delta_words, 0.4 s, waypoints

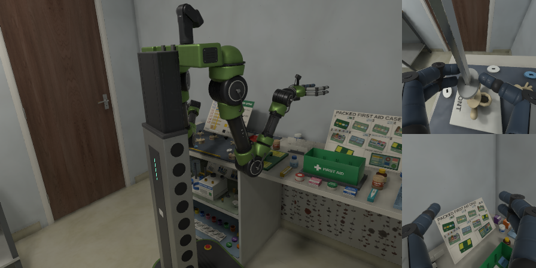R 573 247 1347, 98 -7 16, 16 4 -99, 97, tips 0 -58 145, 12 56 146, -12 56 146. L -203 533 1998, -77 47 42, 56 21 80, 27, tips 0 23 129, 12 -19 130, -12 -23 131. Base. Camera 1507, -2 32 95, 100 6 0

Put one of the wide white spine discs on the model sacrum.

R right 0 tipaway 0 open 1t500501499i500500500m500500500 L down 68 near 1 tipaway 0 close 16t500495498i500502499m500506498 B500500500
